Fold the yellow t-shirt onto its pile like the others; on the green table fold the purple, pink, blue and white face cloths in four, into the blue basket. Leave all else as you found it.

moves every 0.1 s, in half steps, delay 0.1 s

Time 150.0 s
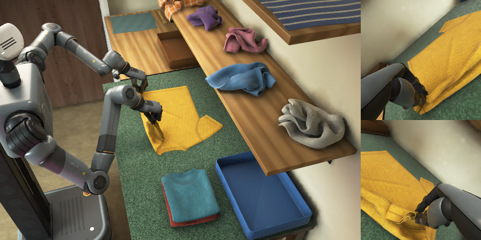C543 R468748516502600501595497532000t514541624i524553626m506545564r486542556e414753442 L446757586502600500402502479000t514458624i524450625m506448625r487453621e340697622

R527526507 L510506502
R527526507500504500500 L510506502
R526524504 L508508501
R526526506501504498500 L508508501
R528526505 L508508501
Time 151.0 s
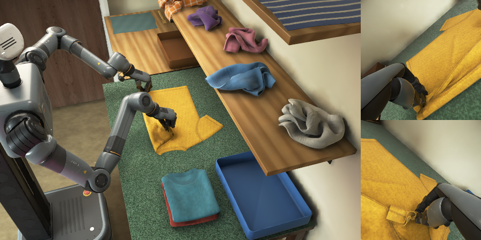C543 R482761519502600500596498528000t514541624i524553626m506545564r486542556e415752443 L451761587502600500402502479000t514458624i524450625m506448625r487453621e344702621

R522504505 L506502500
R520506504 L506502502
R512502503
hold
L500500500
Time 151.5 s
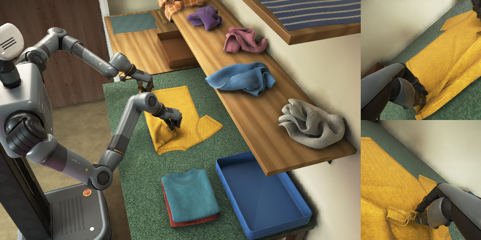C543 R487762520502600500596498528000t514541624i524553626m506545564r486542556e417750445 L452762587502600500402502479000t514458624i524450625m506448625r487453621e345703621

hold
hold
R504502502i499486495 L502502501t507467482m500511494
R506502500t503506497i499493497m500500502r500499502 L504502500t505478489i499512494m500504496r499494500
R506500500t503492500i501507500m500500506r500498506 L506500500t503501497i501493500m500491499r498483502
R506500500t503484500i502518501m500499510r500499507 L507500503t502518500i502482500m500482500r498481501
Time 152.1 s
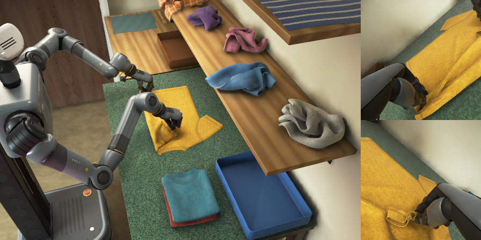C543 R488762520502600500596498528000t514540624i524552625m506545564r486542557e417750445 L453762587502600500402502479000t515458623i524449625m506448625r487452621e346703621

R506500502t503483499i502521500m500499508r500500507 L507500503t503521501i502482500m500483500r498481500
R507500503i501514499m500500505r500500505 L506500502t502519501i502484499r499490499
R507500503t500495500i501504499m500500502 L506500502t500508500i501494499m500496500r500495499
R506500502r500499502 L506500500t500501500i500498500
R506500502 L506500500m500501500
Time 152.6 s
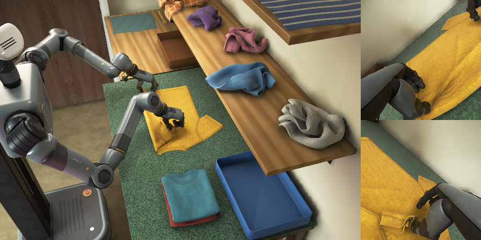C543 R490762521502600500596498528019t517522623i526571625m506544574r487541566e418749446 L454762588502600500402502479033t517478623i526429624m506428624r485429622e347704621

R508498501t500501500 L508500501
R514498503 L514500503i500501500e509498499
R519500506 L519500506
R523500507 L523500507
R525500508 L523500507
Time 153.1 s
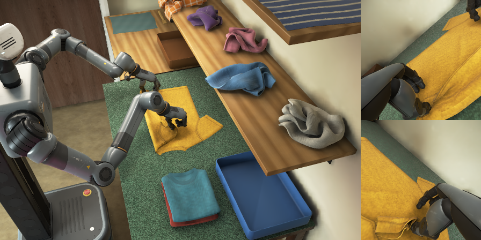C543 R493762522502600500596498528018t517523624i526570625m506544575r487540567e420748447 L458762589502600500402502479031t517477623i526429625m506429624r485429621e350704620

R525500508e516486504 L522500505
R524500505 L522500505
R524498505 L524500505
R523496507 L523496507
R522484505 L529484509
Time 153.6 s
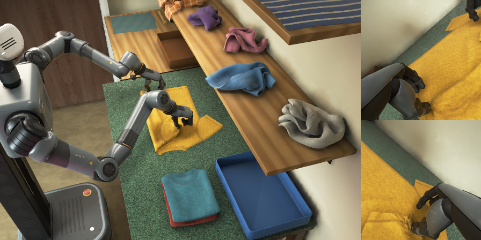C543 R500762524502600500596498528018t517523624i526570625m506544575r487540567e424744450 L464762591502600500402502479031t517477623i526429625m506429624r485429621e355706619

R521470502 L535472510
R519464501 L536464508
R518464503 L535464510
R519464501 L535464510
R517466500 L533466509
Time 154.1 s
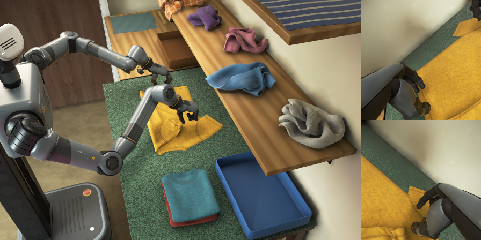C543 R506755525502600500596498528018t517523624i526570625m506544575r487540567e428739453 L473755593502600500402502479031t517477623i526429625m506429624r485429621e362705617

R509478499 L521478506
hold
hold
hold
hold
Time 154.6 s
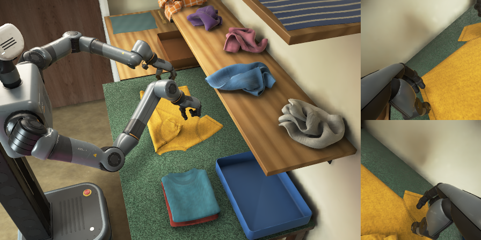C543 R508750525502600500596498528018t517523624i526570625m506544575r487540567e430736454 L478750595502600500402502479031t517477623i526429625m506429624r485429621e366705616

R502500501e516482476
Re530462454
R499500497e533452451
Re530448454
R498502499e527444459
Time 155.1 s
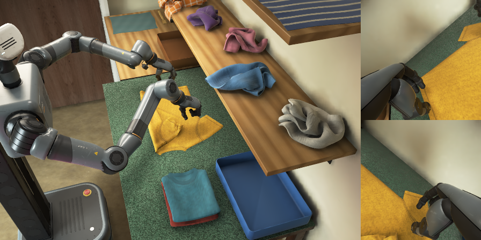C543 R508750525503600500596497528018t517523624i526570625m506544575r487540567e435729447 L478750595502600500402502479031t517477623i526429625m506429624r485429621e366704616

Re525440465
Re523438470
R501500498e521436476
Re512458486
hold
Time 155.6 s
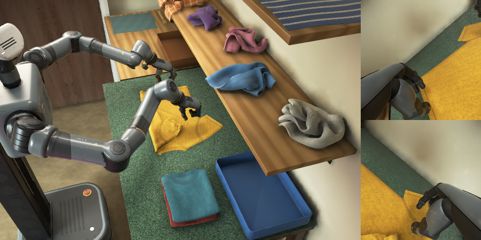C543 R508750525503600501596497528018t517523624i526570625m506544575r487540567e441713438 L478750595502600500402502479031t517477623i526429625m506429624r485429621e366704616

hold
hold
B506500500
B520500500
B533500500
B539500500
